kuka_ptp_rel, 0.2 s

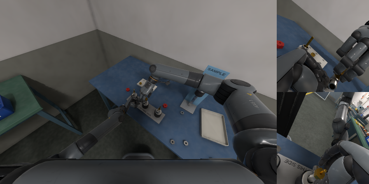R joints 63 43 -70 86 112 -74 -84, 512 -59 130, 1 1 -100, -64 77 0, 32, tips 17 22 123, 26 71 125, 6 71 125, -13 40 67. L joints 2 29 -43 101 58 -5 45, 504 -22 85, 9 -96 -26, -100 -9 0, 0, tips 23 -44 81, 23 -47 124, 6 -44 75, -13 -40 67. Torso joints 799. Base. Head 0 52. Camera 126 0 696, 62 0 -79, 0 -100 0

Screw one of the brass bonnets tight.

R: PTP_REL {A1 3.94, A2 -7.52, A3 -2.41, A4 -8.69, A5 -0.47, A6 -12.56, A7 -18.35}
L: PTP_REL {A1 -0.15, A2 -0.11, A3 0.23, A4 0.19, A5 -0.19, A6 -0.28, A7 0.05}
SET_torso({t1 -1.1})
